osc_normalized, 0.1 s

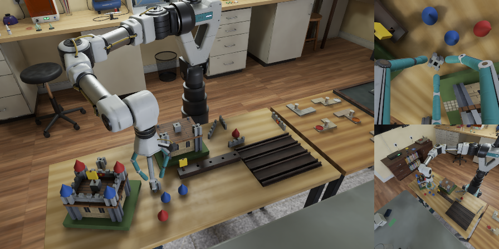R 519 -489 46, 0 0 -100, 16 -99 0, 43, tips 0 -28 199, 23 14 199, -24 14 199. Base. Camera 1082 -665 720, -69 38 -61, 51 86 -4

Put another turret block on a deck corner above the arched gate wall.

[0.001, 0.002, -0.026, 0.004, 0.001, -0.001, 0.58, 0.000, 0.036, -0.011, -0.036, -0.021, -0.011, 0.040, -0.021, -0.011, 0.000, 0.000, 0.000]
